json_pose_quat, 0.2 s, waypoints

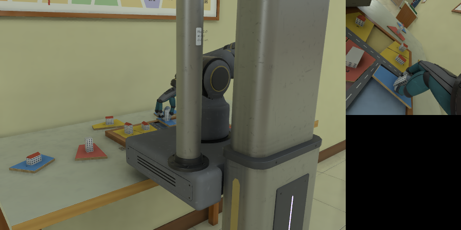R 409 -121 49, 0 0 -100, 34 94 0, 12, tips 14 26 105, 18 51 106, 4 51 105. Base. Camera -530 552 378, 77 -58 -27, -60 -80 0
{"arm": {"position": [0.409, -0.121, 0.049], "rotation": [0.000, 0.174, 0.985, -0.002], "gripper": 0.012, "thumb": [0.014, 0.026, 0.105], "index": [0.018, 0.051, 0.106], "middle": [0.004, 0.051, 0.105]}, "base": [0.000, 0.000, 0.000]}

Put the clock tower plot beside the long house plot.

{"arm": {"position": [0.412, -0.121, 0.046], "rotation": [0.001, 0.195, 0.981, -0.002], "gripper": 0.000, "thumb": [0.015, 0.031, 0.104], "index": [0.018, 0.047, 0.105], "middle": [0.004, 0.050, 0.105]}}
